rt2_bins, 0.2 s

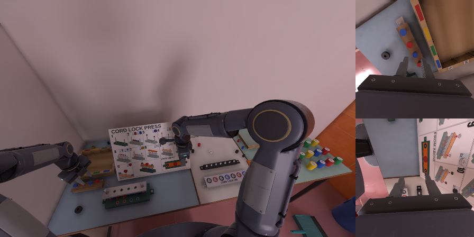R 418 -101 161, 0 0 -100, 100 0 0, 52. L 433 385 94, 0 0 -100, 86 -52 0, 31. Base. Camera 57 -15 735, 76 -14 -64, -18 -98 0

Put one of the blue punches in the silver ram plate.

0 129 125 126 128 128 128 135 129 128 125 129 128 130 182 128 128 128
